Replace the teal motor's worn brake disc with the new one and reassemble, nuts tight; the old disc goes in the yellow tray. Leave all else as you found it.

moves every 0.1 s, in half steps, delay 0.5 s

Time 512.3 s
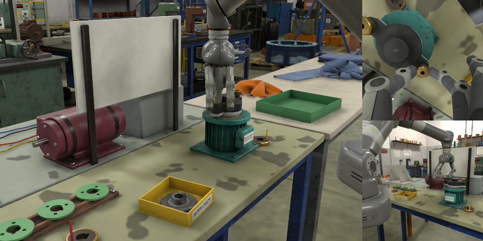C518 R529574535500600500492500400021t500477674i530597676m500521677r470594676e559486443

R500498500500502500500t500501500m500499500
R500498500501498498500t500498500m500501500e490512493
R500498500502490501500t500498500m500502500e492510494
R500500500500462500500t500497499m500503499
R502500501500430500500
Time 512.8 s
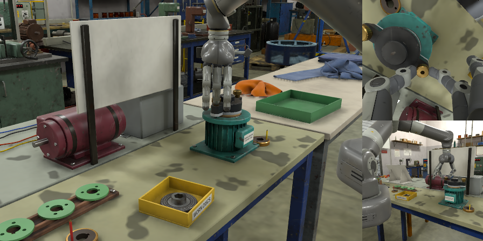C518 R529574535500600499491499400021t500477674i530597676m500521677r470594676e557487443

R502498501500414500500t500497500m500502500
R501498498500412500500t500499500i500502499m500502500r500502499
R500500500500414500500t500499501i500509495r500510495e538466523
R502502501500420500500t500498501i500516490m500502501r500517491
R502500501500450500500i500520487m500502501r500517491
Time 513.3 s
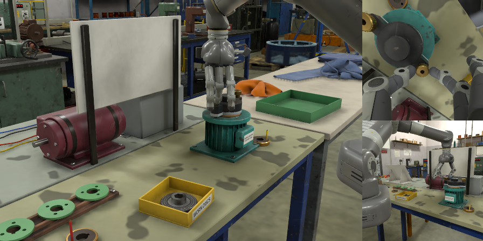C518 R529574535500600500521500402029t500473675i530597676m500525677r470594676e559486443

Rt500498501i500516489m500502501r500516490
Ri500513490r500514490
Rr500511491
Ri500505496
Ri500503498r500504496
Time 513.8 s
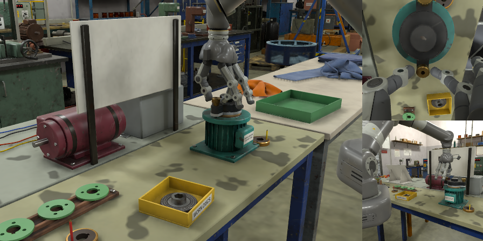C518 R529574535500600500581500441034t500471675i530610668m500528678r470609669e567479448

hold
R501502498
Ri500501499
R500500500
hold
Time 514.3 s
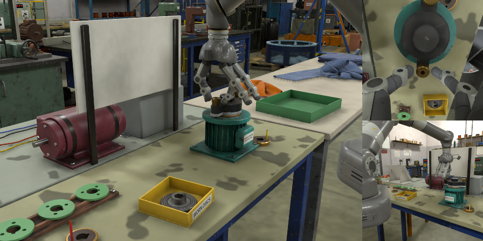C518 R529574535500600500581500442036t500469676i530625657m500528678r470624658e567479448

hold
Rt500505500m500495500
hold
Rt500505500m500495500
Rt500505500m500495500
Rt500505500m500495500
Rt500505498i500501499m500492497r500499501
Rt500516493i500498502m500475489r500496504
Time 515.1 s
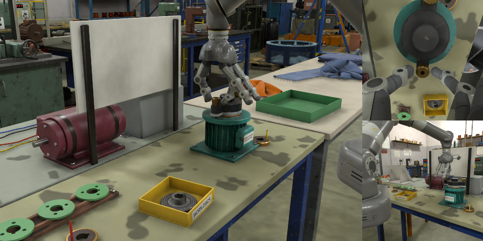C518 R529574535500600500581500441032t500471676i530623658m500527678r470624657e567479448

Rt500526488i500494505m500460479r500493506
R500498500500510500500t500529486i500491507m500457476r500493506
R500496500500530500500t500529486i500491507m500456476r500492506
R501496498500534500500i500493505r500492506
R501496498502520501500i500497502r500492506
Rr500492505
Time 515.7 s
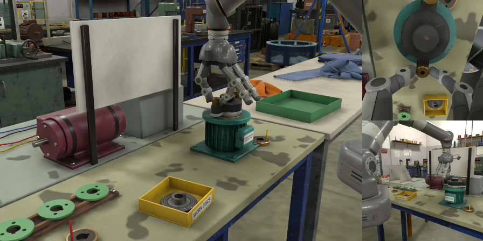C518 R529575535500600500581500441023t500476675i530622660m500522678r470623658e567479448

Rt500529486i500501499r500492505
R500496500r500492505
R500496500500500500500t500515494i500502499m500476490r500499501
Rt500499500i500502499m500499500r500504497
Rt500498500m500501500
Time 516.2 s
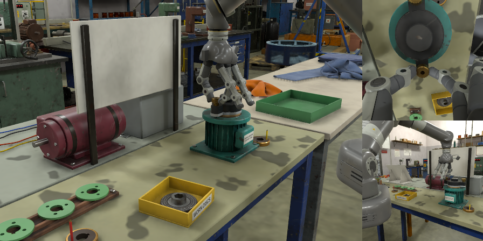C518 R529575535500600500569500428021t500476675i530607671m500521677r470611667e565480447

Rt500497500m500502500r500504497
Rt500497500m500503500
Rt500494500i500506496m500506500r500505497
R501492498t500495500i500512491m500506500r500509494
R501480498i500510493m500504500r500511492
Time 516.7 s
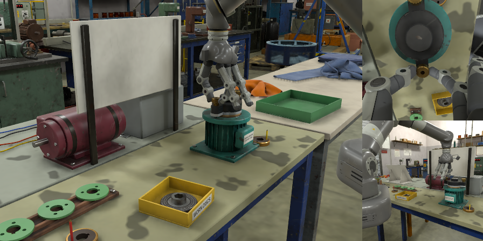C518 R529574535500600500569500428025t500474675i530606672m500523678r470608670e565480447

R503462500502500501500i500506496r500510492
R505444496502500504500i500505496r500507494
R512434487508498509500i500505496r500505496
R524436475516498515500
R530446467520500520500i500505496
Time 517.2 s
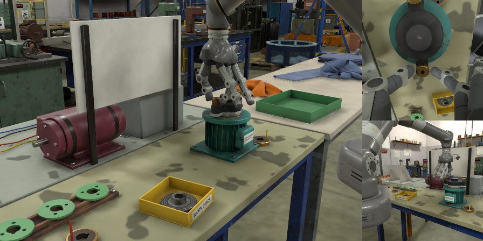C518 R529572535500600500569500428037t500469676i530613667m500529678r470616664e566479446

R531458468522502521500i500505495
R526472475520500517500i500505495
R519482482513500512500
R510492490507500508500
Ri500505496
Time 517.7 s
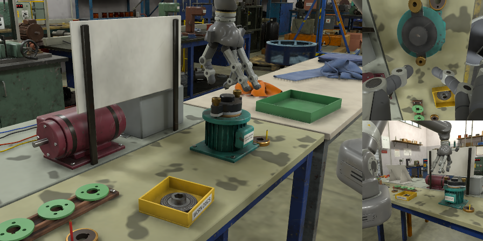C518 R532557531491599510569513429038t500468675i530619662m500530678r470625657e580466435

hold
hold
Ri500504496
R501498498
hold
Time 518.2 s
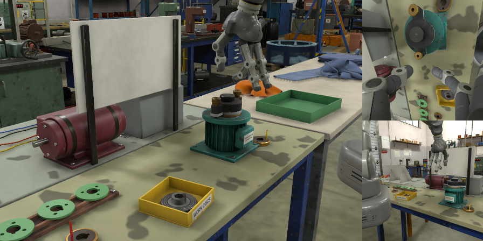C518 R537552526478595522566532432038t500468675i530619662m500530678r470624657e596457427

R500500500i500504496
Ri500503497
hold
hold
hold
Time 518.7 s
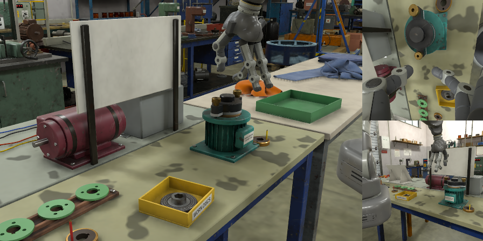C518 R537552526478595522566531432038t500468675i530622660m500530678r470624657e596457427

Ri500503497
hold
hold
Ri500503497
hold
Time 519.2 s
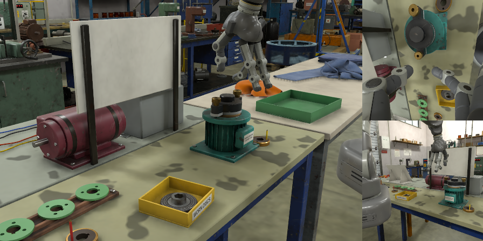C518 R537552526478595522566531431038t500468675i530620661m500530678r470624657e596457427

Ri500503497
Ri500503497
Ri500503497
hold
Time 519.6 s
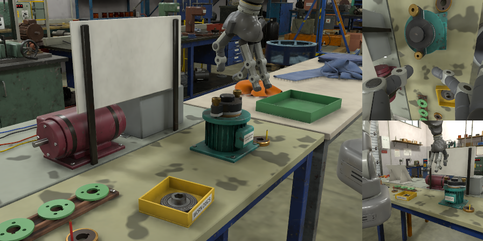C518 R537552526478595522566531431038t500468675i530619662m500530678r470624657e596457427

Ri500505496
hold
hold
Ri500505496
Ri500505496
done
